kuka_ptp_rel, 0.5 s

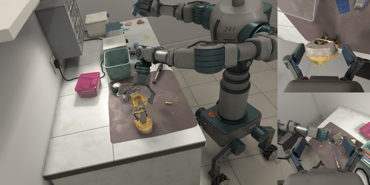R joints 102 57 -35 129 91 -78 -128, 450 -149 387, 66 60 -45, 54 -79 -28, 96. L joints 116 7 -108 87 -107 92 -33, 608 35 71, 45 38 -81, -86 44 -27, 96. Torso joints 188. Base. Camera 845 772 748, -25 -74 -63, -89 42 -15

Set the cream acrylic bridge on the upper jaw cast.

L: PTP_REL {A1 3.20, A2 1.67, A3 4.49, A4 4.89, A5 2.48, A6 1.72, A7 6.27}
